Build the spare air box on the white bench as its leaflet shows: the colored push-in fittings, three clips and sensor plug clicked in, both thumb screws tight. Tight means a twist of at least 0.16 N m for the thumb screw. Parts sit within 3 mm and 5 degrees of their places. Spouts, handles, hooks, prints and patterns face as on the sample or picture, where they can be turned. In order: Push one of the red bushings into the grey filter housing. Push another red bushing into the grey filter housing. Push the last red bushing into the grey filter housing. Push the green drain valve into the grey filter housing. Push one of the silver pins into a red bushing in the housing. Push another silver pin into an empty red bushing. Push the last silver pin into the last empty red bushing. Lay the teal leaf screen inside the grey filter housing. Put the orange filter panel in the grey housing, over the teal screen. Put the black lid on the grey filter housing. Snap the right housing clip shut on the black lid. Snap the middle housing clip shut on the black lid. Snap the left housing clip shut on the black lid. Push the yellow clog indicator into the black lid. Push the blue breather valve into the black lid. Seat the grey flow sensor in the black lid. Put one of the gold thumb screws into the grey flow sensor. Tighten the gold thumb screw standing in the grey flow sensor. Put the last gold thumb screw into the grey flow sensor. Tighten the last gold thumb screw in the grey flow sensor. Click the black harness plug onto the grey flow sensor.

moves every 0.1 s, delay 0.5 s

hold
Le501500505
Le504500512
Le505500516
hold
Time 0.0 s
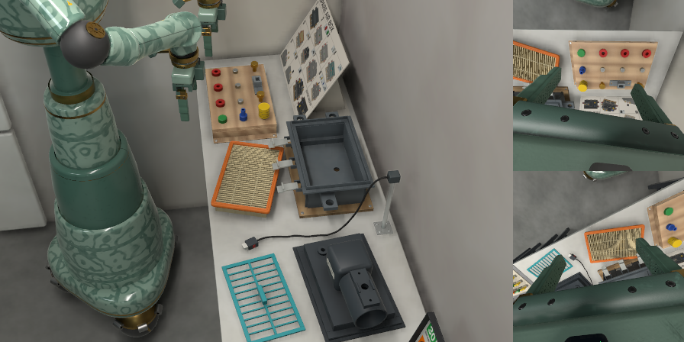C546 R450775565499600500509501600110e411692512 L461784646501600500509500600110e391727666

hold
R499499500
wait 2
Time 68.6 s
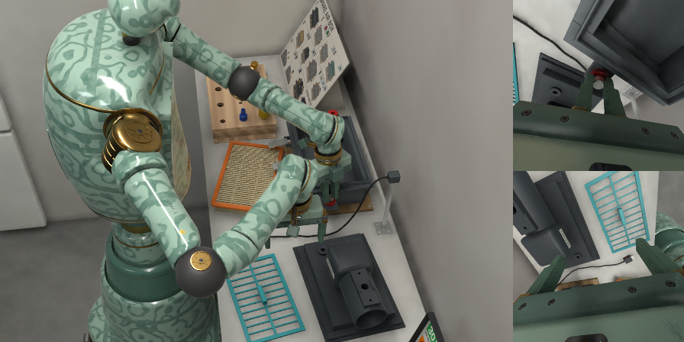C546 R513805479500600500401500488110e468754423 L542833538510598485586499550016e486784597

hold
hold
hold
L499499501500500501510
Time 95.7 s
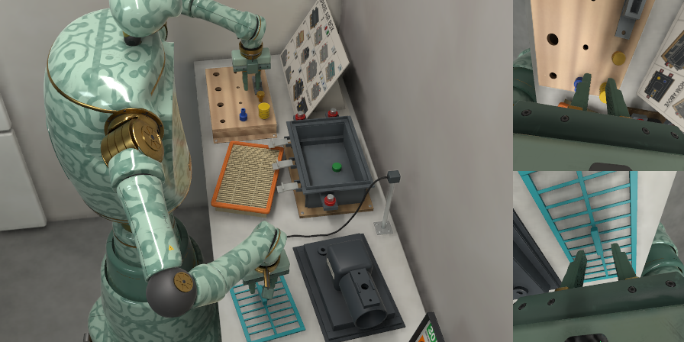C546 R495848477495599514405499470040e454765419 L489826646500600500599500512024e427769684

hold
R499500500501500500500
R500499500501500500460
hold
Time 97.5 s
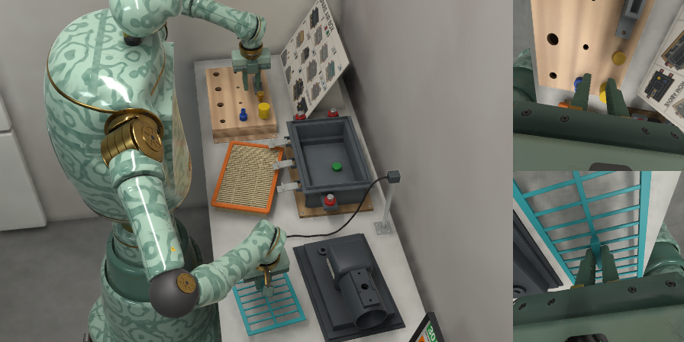C546 R495841484495599515404500472011e457765420 L489826646500600501599500512024e427769683

R511481549501503501500e542505536
R515486549
R518491551500502500500
R520495552500502499500
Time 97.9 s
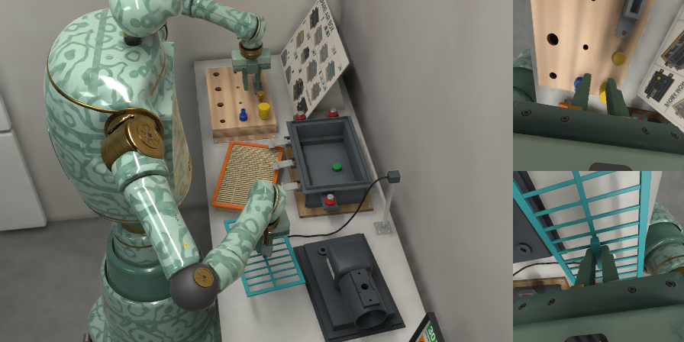C546 R496827502496599514403500474011e469770429 L489826646500600501599500512024e427769683

R521498552501503499500
R522499551501503500500
R522499551
R523499552501502500500e515503552
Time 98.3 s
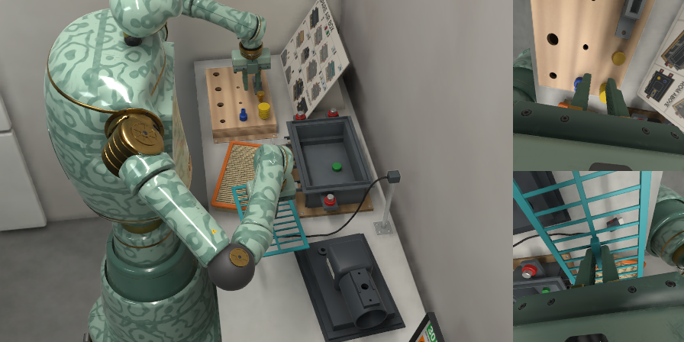C546 R502822520496599514403499477011e487772445 L489826646500600501599500512024e427769684

R524500550501503499500e511503552
R527500548500503499500e508500552
R532500545500502499500
R536500542501502500500
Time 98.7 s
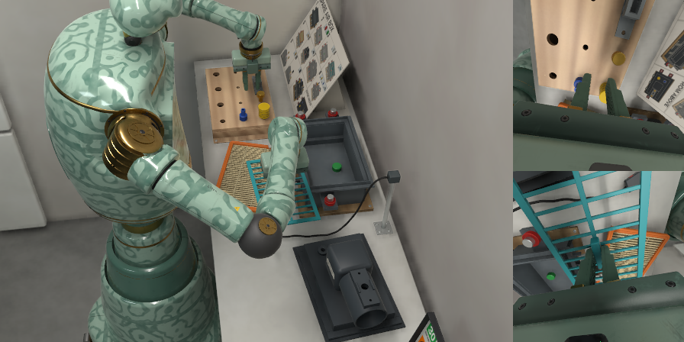C546 R511821541496599514402499481011e498772467 L489826646500600501599500512024e427769684

R541500538501503499500
R542501533
R533506524501502499500
R520510514
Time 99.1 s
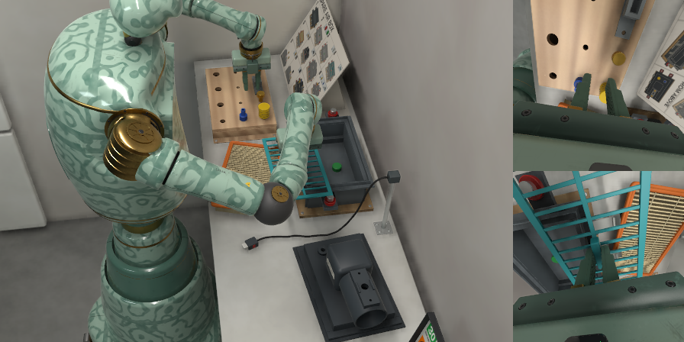C546 R522821562496599513401499484011e502772489 L489827646500600501599500512024e427769684

R510509505
hold
hold
hold
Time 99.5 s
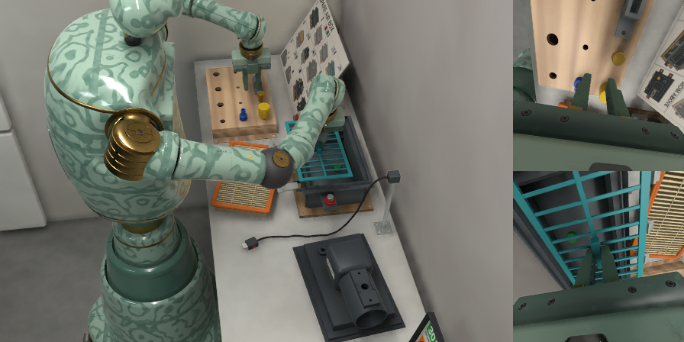C546 R538821577496599514401498486011e501767511 L489827646500600501599500512024e427769684

hold
hold
hold
R500499499
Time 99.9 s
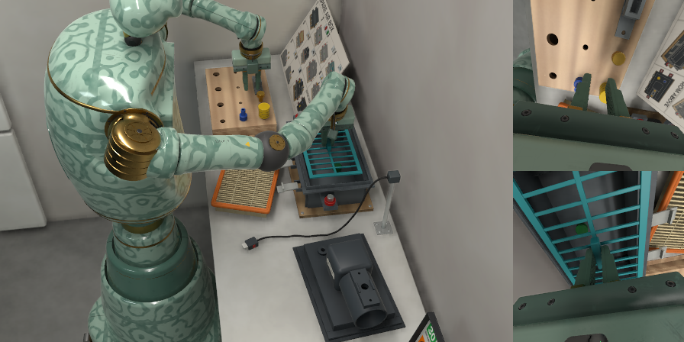C546 R542824580497599515401499488011e500767514 L489827646500600500599500512024e427769684

hold
R499499499
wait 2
R499501500
R499504500
R498509501500500499500
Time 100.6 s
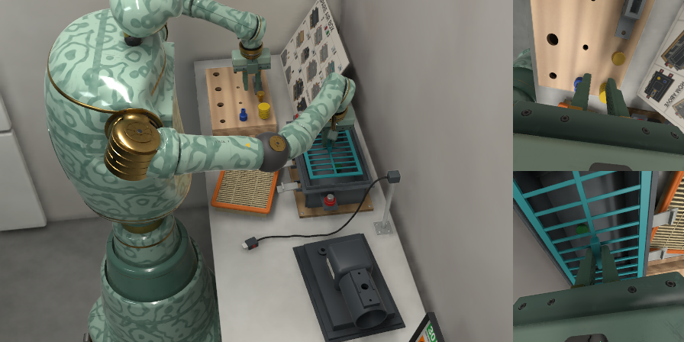C546 R542824580497599515401499488011e500767514 L489827646500600500599500512024e427769684

R498513501
R498517501
R499520500
R500522499
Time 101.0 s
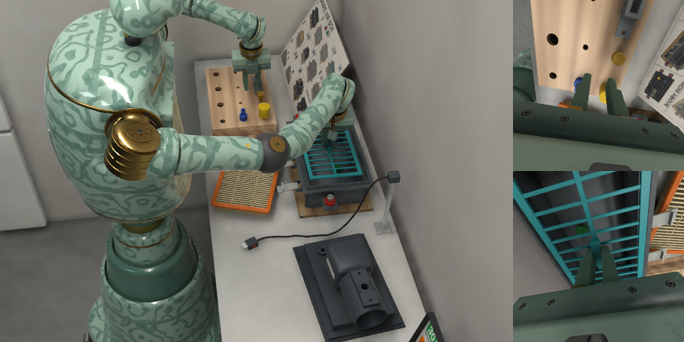C546 R542825580498599515401499488011e500768514 L489827646500600500599500512024e427769684

R500527499500501498500
R501526499
R501525499
R500523499
